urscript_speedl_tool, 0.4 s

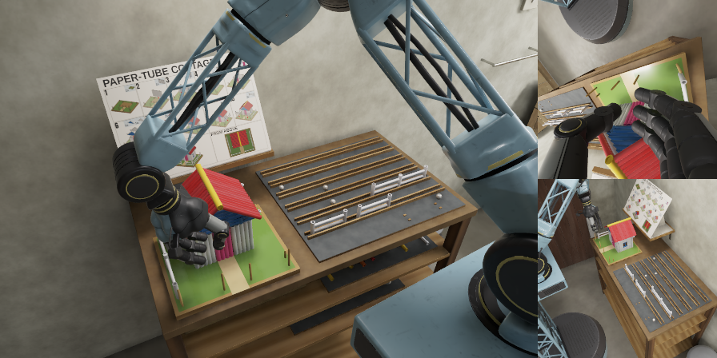R -162 671 620, 29 93 23, -96 29 4, 18, tips 0 -22 176, 30 19 178, 0 19 178, -30 19 179. Base. Camera 870, -2 62 79, 100 3 0

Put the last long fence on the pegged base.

speedl(in_tool([-0.088, -0.198, 0.073, -0.33, -0.02, 0.50]), a=5)
rq_move(225)
set_thumb([0.000, 0.000, 0.000])
set_index([0.000, 0.000, 0.000])
set_middle([0.000, 0.000, 0.000])
set_ring([0.000, 0.000, 0.000])
set_base([0.000, 0.000, 0.000])
